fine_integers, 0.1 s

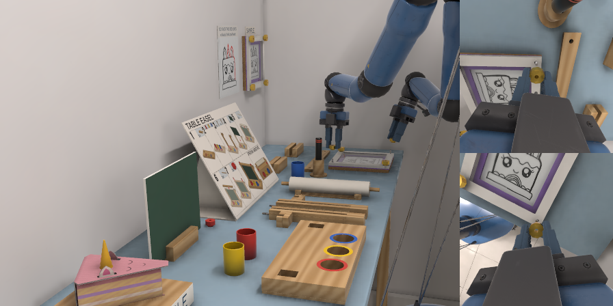R 325 -400 88, 24 29 -93, 77 -64 0, 25. L 475 -174 88, -1 9 -100, 100 6 0, 24. Base. Camera -300 1644 505, 55 -81 -22, -83 -55 -3
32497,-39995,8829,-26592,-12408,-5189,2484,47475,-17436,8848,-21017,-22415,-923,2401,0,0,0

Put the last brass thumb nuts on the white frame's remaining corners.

33123,-39168,7177,-26583,-12409,-5185,48,47394,-17103,6932,-21014,-22404,-920,41,6,17,3
